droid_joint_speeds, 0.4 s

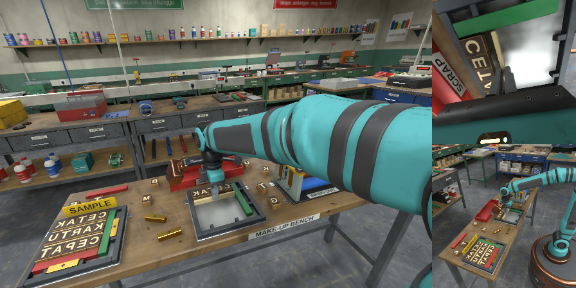R joints 0 -6 117 0 69 -81, 573 -2 40, 0 0 -100, -99 16 1, 7. Camera 71 209 498, 82 -37 -43, -43 -90 -5

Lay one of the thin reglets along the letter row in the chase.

[0.00, 0.01, 0.02, 0.00, -0.02, 0.00, 1.00]
